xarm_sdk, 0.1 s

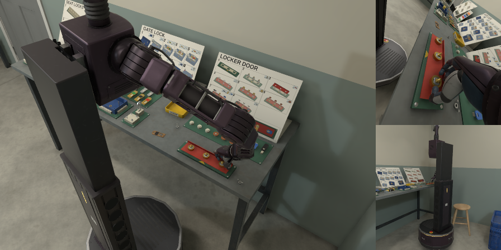R 338 -271 825, 1 1 -100, 15 99 1, 19, tips 13 17 91, 14 61 91, 6 36 61, -9 35 53, -18 33 49. Base. Camera -311 -772 1803, 49 54 -68, 74 -67 0
arm.set_servo_cartesian([338.2, -271.2, 824.7, 179.6, 0.5, 171.2])
arm.set_gripper_position(201)
arm.move_thumb(12.9, 17.0, 90.5)
arm.move_index(14.2, 61.1, 91.4)
arm.move_middle(5.6, 36.2, 61.4)
arm.move_ring(-8.7, 34.6, 53.5)
arm.move_little(-18.0, 33.1, 48.6)
base.move(0.0, 0.0, 0.0)

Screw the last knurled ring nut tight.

arm.set_servo_cartesian([338.3, -270.7, 823.2, 179.8, 0.1, 200.2])
arm.set_gripper_position(199)
arm.move_thumb(13.1, 16.9, 90.5)
arm.move_index(14.2, 61.1, 91.3)
arm.move_middle(5.6, 36.3, 61.4)
arm.move_ring(-8.8, 34.6, 54.5)
arm.move_little(-18.0, 33.1, 49.3)
base.move(0.1, -0.1, 0.0)
